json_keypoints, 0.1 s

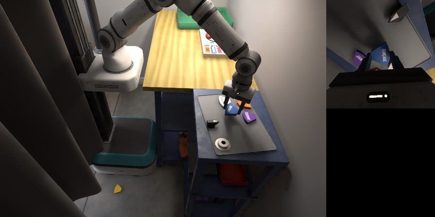R 619 -305 911, 0 0 -100, -88 47 0, 50. Base. Camera 365 -912 1517, -5 70 -72, 100 6 0
{"arm": {"points": [618.3, -305.1, 1030.6, 649.9, -321.8, 910.8, 587.7, -288.7, 910.5]}, "base": [0.0, 0.0, 0.000]}

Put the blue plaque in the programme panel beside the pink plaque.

{"arm": {"points": [620.2, -281.0, 1069.5, 650.9, -293.8, 949.7, 590.3, -268.6, 949.4]}}
